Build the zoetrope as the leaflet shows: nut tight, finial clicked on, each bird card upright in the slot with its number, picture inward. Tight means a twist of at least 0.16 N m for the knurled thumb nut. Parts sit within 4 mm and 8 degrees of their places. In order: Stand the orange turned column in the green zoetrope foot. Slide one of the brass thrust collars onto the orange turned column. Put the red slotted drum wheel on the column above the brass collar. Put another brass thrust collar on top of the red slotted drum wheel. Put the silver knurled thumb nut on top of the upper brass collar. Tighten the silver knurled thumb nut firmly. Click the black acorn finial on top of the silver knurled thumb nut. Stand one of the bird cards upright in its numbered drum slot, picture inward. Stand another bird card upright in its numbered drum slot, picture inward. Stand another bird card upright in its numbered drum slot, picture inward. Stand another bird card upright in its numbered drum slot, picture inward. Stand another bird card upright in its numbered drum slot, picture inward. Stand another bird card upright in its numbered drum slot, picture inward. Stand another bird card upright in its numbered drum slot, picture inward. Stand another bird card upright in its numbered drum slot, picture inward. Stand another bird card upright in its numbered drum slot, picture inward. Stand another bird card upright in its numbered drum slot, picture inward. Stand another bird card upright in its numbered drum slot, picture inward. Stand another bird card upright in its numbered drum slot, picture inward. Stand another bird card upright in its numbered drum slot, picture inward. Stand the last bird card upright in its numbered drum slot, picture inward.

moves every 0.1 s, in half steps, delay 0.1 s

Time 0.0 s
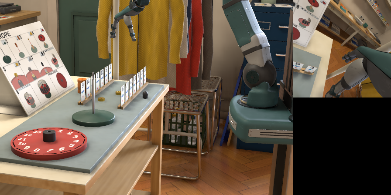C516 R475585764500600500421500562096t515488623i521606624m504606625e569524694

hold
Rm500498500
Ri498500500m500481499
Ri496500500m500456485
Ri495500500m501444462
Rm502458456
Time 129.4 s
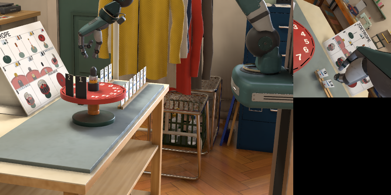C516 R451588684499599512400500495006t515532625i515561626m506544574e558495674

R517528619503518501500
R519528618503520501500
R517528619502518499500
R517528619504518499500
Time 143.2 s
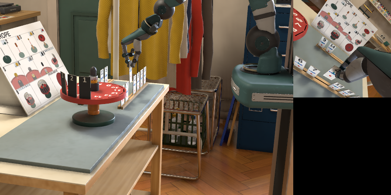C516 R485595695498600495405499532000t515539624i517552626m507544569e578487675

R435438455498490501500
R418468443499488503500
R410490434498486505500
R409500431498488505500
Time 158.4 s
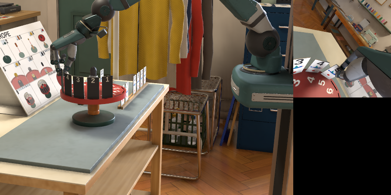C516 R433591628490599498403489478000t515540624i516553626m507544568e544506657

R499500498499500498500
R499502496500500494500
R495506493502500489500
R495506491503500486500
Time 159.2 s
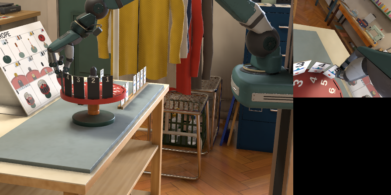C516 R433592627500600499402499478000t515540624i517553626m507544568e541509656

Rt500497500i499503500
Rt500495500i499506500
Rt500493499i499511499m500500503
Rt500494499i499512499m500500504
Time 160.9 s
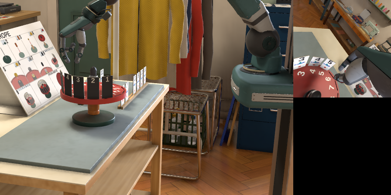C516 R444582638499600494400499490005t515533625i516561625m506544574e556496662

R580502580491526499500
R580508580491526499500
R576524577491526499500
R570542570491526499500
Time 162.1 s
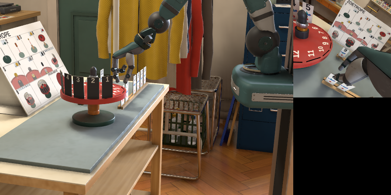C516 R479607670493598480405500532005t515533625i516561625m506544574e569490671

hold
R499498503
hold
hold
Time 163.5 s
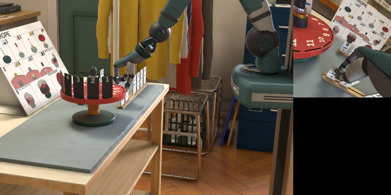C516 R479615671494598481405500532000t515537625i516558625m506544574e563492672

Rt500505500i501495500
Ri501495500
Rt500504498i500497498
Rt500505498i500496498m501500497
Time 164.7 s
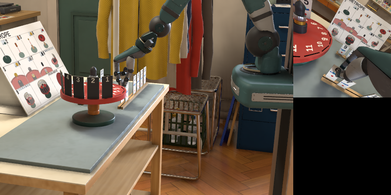C516 R479606671494598481405500532000t515541625i516555626m506544569e570489671

R480392486499498503500
R458408471497496503500
R432438454498494505500
R413470440496492506500
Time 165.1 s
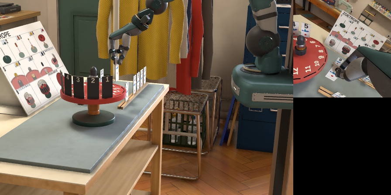C516 R473588667492598480405499530000t515541625i516555626m506544569e578487670

R404492435496492506500
R405502432495492508500
R405506432495494508500
R405508432495494508500
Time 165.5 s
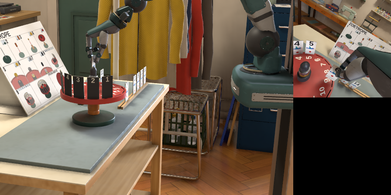C516 R454586654489597476403495525000t515541625i516555626m506544569e565491668

R406508434495496508500
R420506444495496508500
R443504459496498506500
R468504475
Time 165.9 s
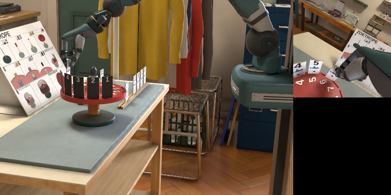C516 R436587642486595473403492522000t515541625i516555626m506544569e551499664

R486502490497500503500
hold
hold
hold
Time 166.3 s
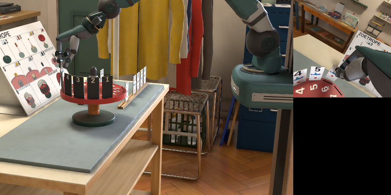C516 R433587640485595472403491522000t515541625i516555626m506544569e548502663

R503506497502498495500
R507510495502498489500
R505512496503498490500
R502512499
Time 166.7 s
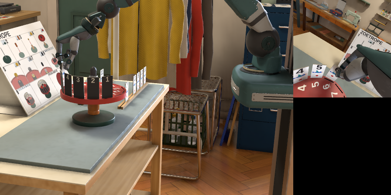C516 R434589639490596472402496521000t515541625i516555626m506544569e547502662

R501510502
R501510502
hold
hold
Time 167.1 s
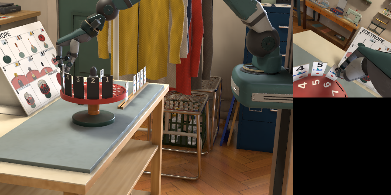C516 R434591639490596473402496520000t515541625i516555626m506544569e546503662

hold
R497504497499500496500
R494508494500500494500
R491510488501498496500
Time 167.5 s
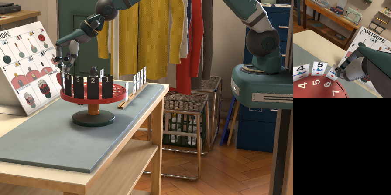C516 R433592639493596473402498521000t515541625i516555626m506544569e545504662

R491508482503496497500
R495504468506488498500
R497502456509482497500
R501500449510478498500
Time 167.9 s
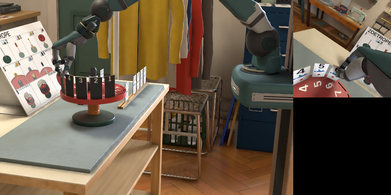C516 R432593633497597476401500513000t515541625i516555626m506544569e542507659

R505500449510478498500
R507500461508484499500
R506500475504490501500t500503499i500497499
R503500486503494501500t500501500i500499500
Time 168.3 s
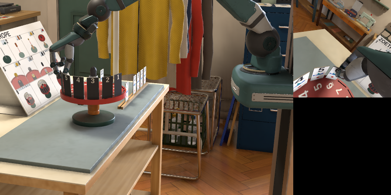C516 R433593625500598482400500501000t515541625i516555626m506544569e542508656

R502498493t501499500i500501500
Rt501497500i500503500
Rt501495500i500505500
Rt501492500i499507500m500500502
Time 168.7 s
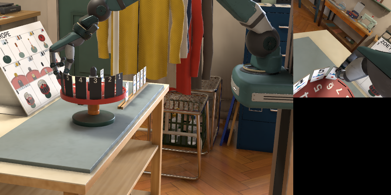C516 R433593624500598482400500500000t515538625i516557626m506544569e542508656

Rt500494500i499504500
Rm500500502
Rt500499500m500500502
Ri500499500m500500502
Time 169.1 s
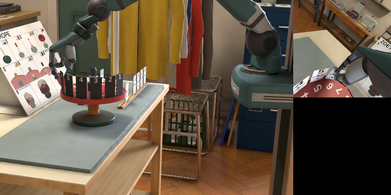C516 R433593624500598482400500500006t515532625i515561626m507544571e542508656

R501498502m500500502
R501486502m500500502
R501470504
R511450513500502500500
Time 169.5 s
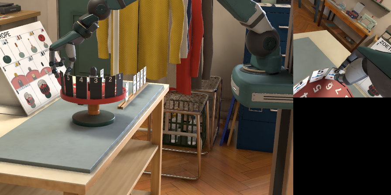C516 R433591625499598482400499500005t515532625i515561626m507544574e542507656

R523442528
R544458552502506499500
R559482570502508499500
R568498582502510499500
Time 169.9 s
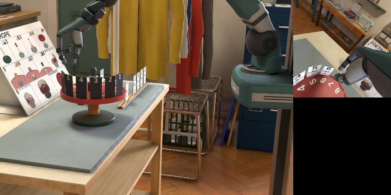C516 R442582634499599483400499504005t515532625i515561626m507544574e552499661

R568500584502510499500
R567502586503510497500
R567504586503512497500
R567516584502512499500
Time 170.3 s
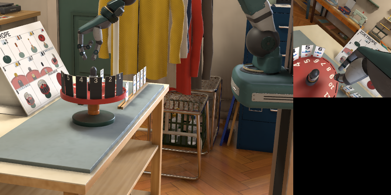C516 R456582651498599484401500512005t515532625i515561626m507544574e565492666

R566528583502512499500
R560544578503512497500
R556558573503512497500
R553566570502512499500
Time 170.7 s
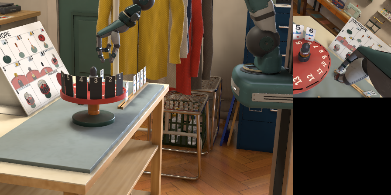C516 R469590666497599486402500520005t515532625i515560626m507544574e572489670

R552568568502514499500
R552566566502514499500
R548560561502512499500
R538544548502510499500
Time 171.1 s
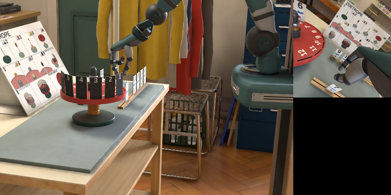C516 R478602677496599487404500528005t515532625i515560626m507544574e572489672

R526526535502506499500
R513512519
R503504509499502498500
hold
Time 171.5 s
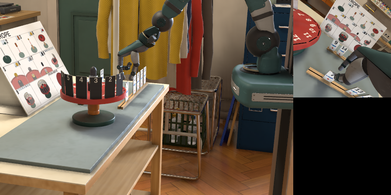C516 R483607683495599488405499532005t515532625i515560626m507544574e571489674

R501500502500500500500
hold
hold
R500514500
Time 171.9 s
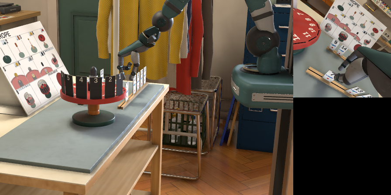C516 R483607683496599488405500532005t515532625i515560626m507544574e571489674

R498528501
R498536501
R500534500t500506500i501494500
R502522499
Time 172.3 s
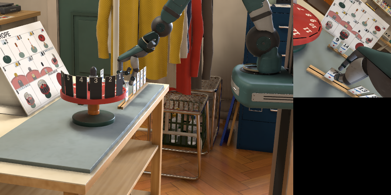C516 R482614683496599488405500532004t515533625i516560626m507544574e565491675

R500510500t500506500i501494500
Rt500506500i501494500
Rt500505500
R500500500t500504498i500496498
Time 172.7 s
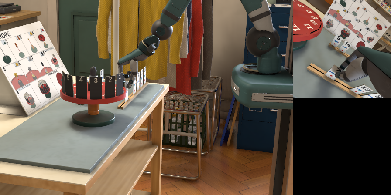C516 R482615683496599488405500532000t515539625i517554626m507544574e564492675

Ri500495498m500500497
hold
Ri501496499m500500497
Rm500500497
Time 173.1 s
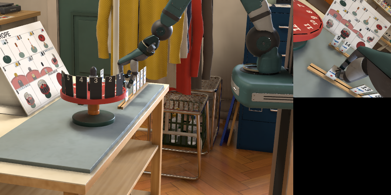C516 R482615683496599488405500532000t515539624i516553626m507544571e564492675

hold
hold
hold
R500486500
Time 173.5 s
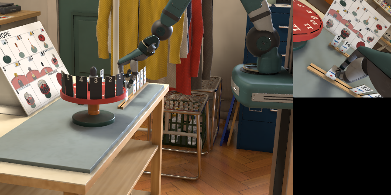C516 R482615683496599488405500532000t515539624i517553626m507544569e564492675

R499470498
R494444494
R482426485498496501500
R464422466499494503500
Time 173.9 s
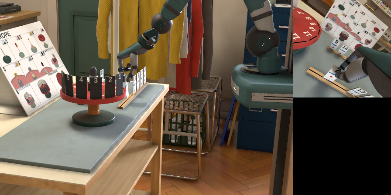C516 R481605682495599488405500532000t515539624i517553626m507544569e571489674

R448428451497492503500
R438432441497490503500
R434438441497490503500
R432450435496490506500
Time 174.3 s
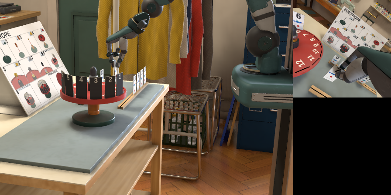C516 R471592673494599486403498526000t515539624i517553626m507544569e573488672

R427466428496492506500
R424484425494492506500
R422498424494492506500
R420504425494492506500
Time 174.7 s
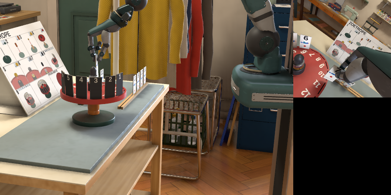C516 R453586657492598482402495519000t515539624i517553626m507544569e563492668

R420506425494492506500
R425508427494494506500
R429506432494496506500t501504499m500500499
R445504448496496506500
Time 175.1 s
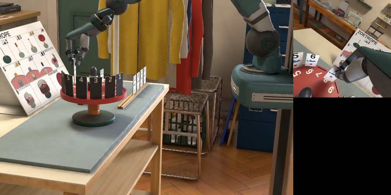C516 R439587644490597478401493516000t515539624i517553626m507544569e553498664

R464504466497498503500
R484502485
hold
R499500498499500503500
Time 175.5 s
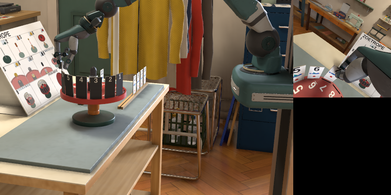C516 R432588638488596476401492514000t515539624i517553626m507544568e546503662

R502500499
hold
hold
R503504501496504499500
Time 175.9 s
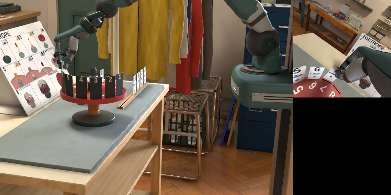C516 R432588638488596476401491515000t515539624i517553626m507544568e547503662

R504506505491508499500
R504508505491508499500
R503510503496506499500
R501510504
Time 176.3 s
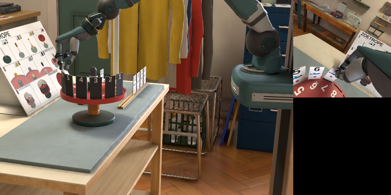C516 R433589638487595472402492520000t515539624i517553626m507544568e547503662

R501510504
R501510502
R501510502
hold
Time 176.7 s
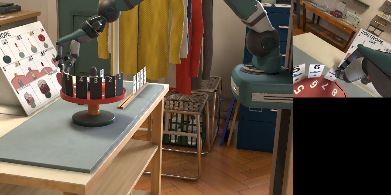C516 R433591639487595472402492520000t515539624i517553626m507544568e546503662

hold
hold
R495502493499500496500
R493506488499500492500
R493508481502498489500
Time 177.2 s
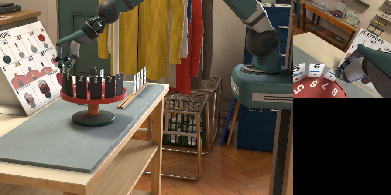C516 R433592638488595472402494521000t515539624i517553626m507544568e545504662

R495508474504494488500
R497502463510484492500
R500502453516474496500
R504500447519468500500
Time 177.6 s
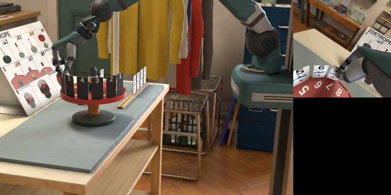C516 R432593632497597476401500513000t515539624i517553626m507544568e542507659

R510500445519466500500
R515500448519466500500
R520500450520466501500
R519500459516472503500
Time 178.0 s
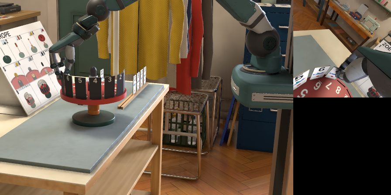C516 R434593623501599488400500492000t515539624i517553626m507544568e541508655

R517500470510480503500t502503500i500497499
R509498484504490501500t501501500i500499500
R504498492t500499500i500501500
Rt500497500i500503500
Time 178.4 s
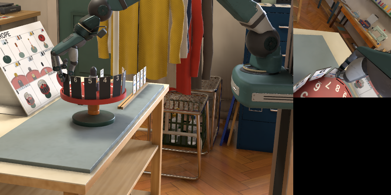C516 R437593617501600497403500476000t515539625i517554626m507544568e543508653

Rt500495500i499505500
Rt501493499i499508499m500500503
Rt501497500i499505500m500500502
Rm500500502
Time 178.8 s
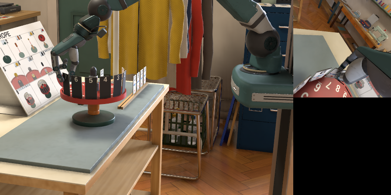C516 R437593617501600497403500476004t515533624i516559625m507544569e543508653

Rm500500502
hold
R500496500m500500502
R500484500m500500502
